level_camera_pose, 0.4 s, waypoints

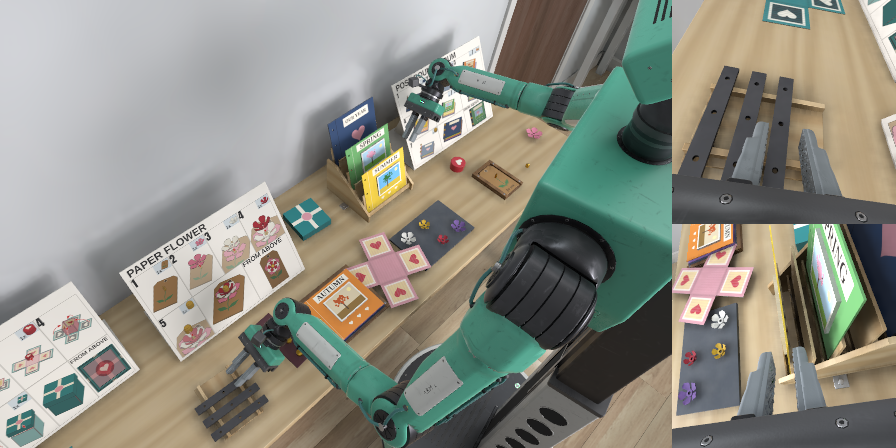R 242 1080 1120, -43 70 -58, -66 19 72, 17. L -226 1207 417, -66 53 -52, -63 -2 78, 28. Base. Camera 2068, 1 81 59, 100 -1 0
R560770530457570442434519572017 L443802354434553448437498578028 B500500500

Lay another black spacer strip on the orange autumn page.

R561770530 L439810351434553448437498578028
